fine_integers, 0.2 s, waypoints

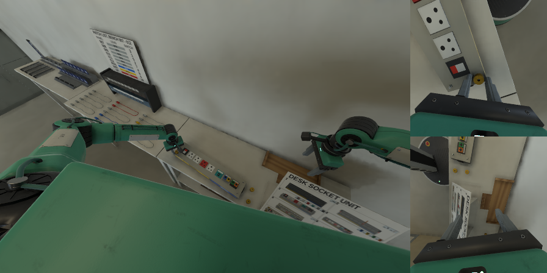R 445 -333 342, 0 0 -100, 100 5 0, 79. L 501 307 58, 0 0 -100, -64 77 0, 32. Base. Head 14 55. Camera 125 17 856, 55 14 -82, 24 -97 0
44506,-33287,34161,21657,22739,-47,7873,50123,30681,5759,10698,-29532,14,3221,0,0,0,2458,9616

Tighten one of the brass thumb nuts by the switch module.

44520,-33315,34152,21661,22743,-41,7873,50045,30604,5701,17178,-26281,13,3221,-4,4,-2,2454,9614
